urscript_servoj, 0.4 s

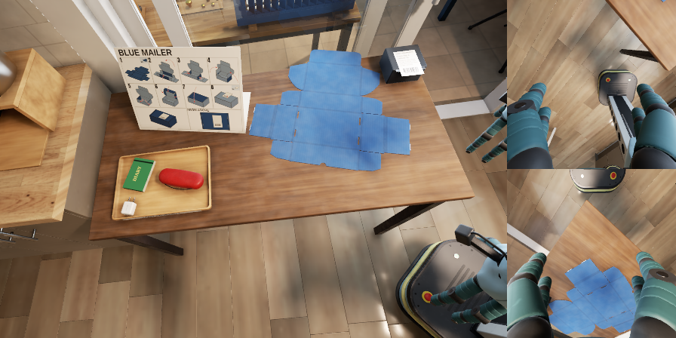R joints 118 17 -98 74 116 -98 -33, 495 -54 259, 0 0 -100, 0 100 0, 112, tips 19 -66 131, 19 66 131, -19 66 131, -19 -66 131. L joints 159 53 -133 95 127 -105 121, 413 308 335, 0 0 -100, 0 -100 0, 112, tips 19 66 131, 19 -66 131, -19 -66 131, -19 66 131. Torso joints 591. Base. Camera 631 537 859, 34 -22 -91, -71 -70 -10
servoj([2.0644, 0.2956, -1.7022, 1.2911, 2.0198, -1.7177, -0.5720]) # right
rq_move(0) # right
set_thumb([0.019, -0.066, 0.131]) # right
set_index([0.019, 0.066, 0.131]) # right
set_middle([-0.019, 0.066, 0.131]) # right
set_ring([-0.019, -0.066, 0.131]) # right
servoj([2.7827, 0.9242, -2.3288, 1.6572, 2.2240, -1.8248, 2.1191]) # left
rq_move(0) # left
set_thumb([0.019, 0.066, 0.131]) # left
set_index([0.019, -0.066, 0.131]) # left
set_middle([-0.019, -0.066, 0.131]) # left
set_ring([-0.019, 0.066, 0.131]) # left
set_torso([0.591])
set_base([0.000, 0.000, 0.0000])

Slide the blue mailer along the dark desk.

servoj([2.0624, 0.2904, -1.7030, 1.2833, 2.0193, -1.7184, -0.5752]) # right
servoj([2.7791, 0.9232, -2.3298, 1.6525, 2.2230, -1.8240, 2.1153]) # left
set_base([0.020, 0.049, -0.0616])
